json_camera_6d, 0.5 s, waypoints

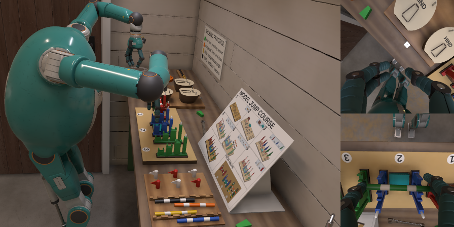R -69 -6 1351, -10 90 42, -22 -43 87, 116, tips 0 -68 145, 12 59 149, -12 71 146. L -192 -267 1696, -8 90 43, 80 31 -51, 28, tips 0 23 145, 12 -22 146, -12 -22 147. Base. Camera 685, 9 -90 -42
{"right": {"position": [-0.069, -0.006, 1.351], "rotation": [-0.970, 0.009, -0.242, -0.222, -0.434, 0.873], "gripper": 0.116, "thumb": [0.000, -0.068, 0.145], "index": [0.012, 0.059, 0.149], "middle": [-0.012, 0.071, 0.146]}, "left": {"position": [-0.192, -0.267, 1.696], "rotation": [0.594, -0.301, 0.746, 0.800, 0.312, -0.512], "gripper": 0.028, "thumb": [0.000, 0.023, 0.145], "index": [0.012, -0.022, 0.146], "middle": [-0.012, -0.022, 0.147]}, "base": [0.000, 0.000, 0.000]}

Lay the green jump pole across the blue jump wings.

{"right": {"position": [-0.071, 0.000, 1.359], "rotation": [-0.967, 0.018, -0.255, -0.238, -0.430, 0.871], "gripper": 0.102, "thumb": [0.000, -0.058, 0.148], "index": [0.012, 0.059, 0.149], "middle": [-0.012, 0.055, 0.149]}, "left": {"position": [-0.192, -0.266, 1.695], "rotation": [0.594, -0.300, 0.746, 0.800, 0.313, -0.512], "gripper": 0.028, "thumb": [0.000, 0.024, 0.145], "index": [0.012, -0.022, 0.146], "middle": [-0.012, -0.022, 0.147]}, "base": [0.000, 0.000, 0.000]}
